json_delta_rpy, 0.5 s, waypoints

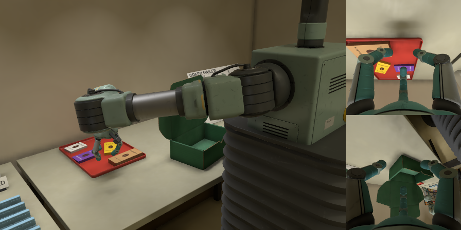R 338 -298 950, 29 38 -88, -28 91 30, 84, tips 0 -50 147, 43 25 146, -43 25 147. L 606 318 869, 27 -1 -96, -48 87 -14, 51, tips 0 33 147, 30 -17 147, -29 -17 147. Base. Camera -340 762 1367, 72 -60 -33, -65 -76 -3

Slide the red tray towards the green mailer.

{"right": {"thumb": {"thumb_x": 0.0, "thumb_y": 0.1, "thumb_z": -0.1}, "index": {"index_x": -0.1, "index_y": 0.2, "index_z": 0.5}, "middle": {"middle_x": 0.1, "middle_y": 0.0, "middle_z": 0.1}}, "left": {"position": {"x": 31.0, "y": 8.3, "z": -32.5}, "rotation": {"roll": 0.1, "pitch": -0.4, "yaw": 0.5}, "grip": 0.27, "thumb": {"thumb_x": 0.0, "thumb_y": -5.4, "thumb_z": -1.2}, "index": {"index_x": -7.2, "index_y": 4.2, "index_z": -2.0}, "middle": {"middle_x": 7.5, "middle_y": 4.2, "middle_z": -2.0}}, "base": {"forward": 0.2, "left": 0.1, "turn_left": 0.0}}
